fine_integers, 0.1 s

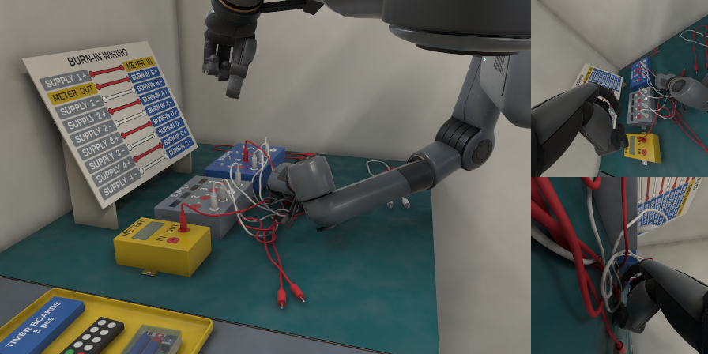R 467 -198 6, -15 -71 -69, 88 -42 24, 7, tips 17 30 107, 25 63 109, 6 44 75, -13 40 67. L 502 100 293, 17 -1 -99, -48 87 -9, 7, tips 17 -30 108, 25 -63 109, 6 -44 75, -13 -40 66. Base. Camera 252 762 424, 26 -90 -35, -96 -28 0
46681,-19766,613,21359,11987,-6934,696,1656,2967,10724,2540,6277,10878,560,4350,7457,-1310,4019,6658,50201,9966,29299,-7456,28837,-749,720,1739,-2990,10787,2542,-6311,10908,560,-4410,7503,-1311,-4026,6648,0,0,0

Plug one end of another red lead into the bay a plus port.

46678,-19735,379,21368,12005,-6937,457,1737,3186,10714,2540,5983,10880,560,4358,7439,-1314,4019,6668,50206,9958,29290,-7455,28838,-750,748,1731,-2985,10787,2570,-6337,10901,560,-4394,7474,-1325,-4062,6643,12,0,6
